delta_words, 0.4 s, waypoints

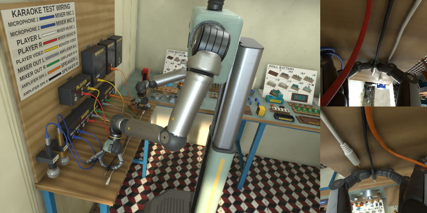R -50 819 1451, 6 90 43, -95 -8 32, 10, tips 0 -15 127, 23 101 131, 0 13 131, -23 102 129. L -175 819 829, -14 91 -39, 98 7 -18, 10, tips 0 16 128, 23 -102 130, 0 -11 131, -23 -102 129. Base. Camera 821, 4 48 88, 100 -9 0

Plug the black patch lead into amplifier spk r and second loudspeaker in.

R down 5 tipaway 0 close 10t500515490i500493506m500472479r500493506 L left 1 down 4 tipaway 0 close 10t500483490i500507506m500527478r500506505 B500500500
